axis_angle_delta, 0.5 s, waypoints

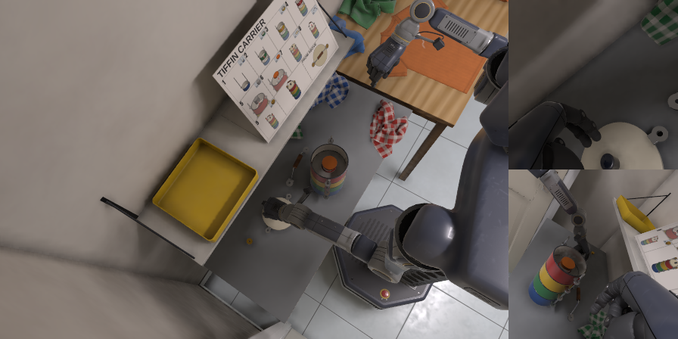R 375 -281 372, 3 13 -99, 25 96 14, 24, tips 15 20 124, 15 74 125, 6 44 74, -10 40 66, -22 39 60. L 481 211 63, 0 0 -100, -100 -2 0, 42, tips 15 -18 124, 24 -75 125, 6 -75 125, -10 -40 66, -21 -39 59. Base. Camera 207 446 1484, 29 -21 -93, -82 -55 -13

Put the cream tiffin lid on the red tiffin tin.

right position: 0.0 0.0 0.0; gripper: 2.5; thumb: 0.0 0.1 0.0; index: 0.0 -0.1 0.0; middle: 0.0 0.0 0.0; ring: 0.0 0.0 0.0; little: 0.0 0.0 0.0
left position: 0.2 0.1 -2.9; rotation: -0.05 -0.04 -1.00 0.2; gripper: 3.4; thumb: 0.0 -0.7 0.0; index: 0.0 0.3 0.0; middle: 0.0 0.2 0.0; ring: 0.0 -0.1 0.1; little: 0.0 0.1 0.0
base: 0.0 0.0 0.0
